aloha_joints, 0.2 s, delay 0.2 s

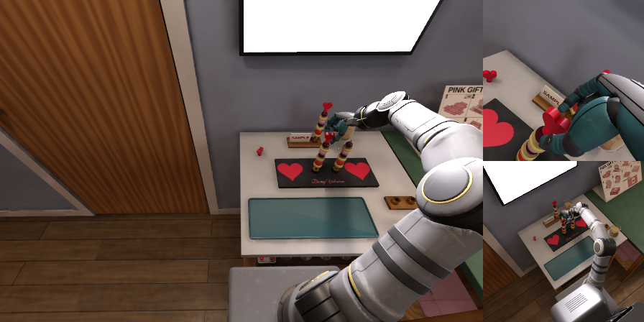R joints 64 33 47 87 12 45 -35, 541 -141 205, -3 29 -96, 99 11 0, 22, tips 13 15 105, 13 64 106, 6 36 61. Torso joints 547. Base. Head -1 50. Camera 17 157 696, 65 -1 -76, -1 -100 0
[1.120, 0.575, 0.818, 1.523, 0.215, 0.780, -0.615, 0.28, 0.013, 0.015, 0.105, 0.013, 0.064, 0.106, 0.006, 0.036, 0.061, 0.547, 0.000, 0.000, 0.000, -0.012, 0.865]

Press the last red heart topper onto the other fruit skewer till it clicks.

[1.108, 0.559, 0.822, 1.468, 0.210, 0.850, -0.605, 0.28, 0.013, 0.015, 0.105, 0.013, 0.063, 0.106, 0.006, 0.036, 0.062, 0.547, 0.000, 0.000, 0.000, -0.013, 0.865]
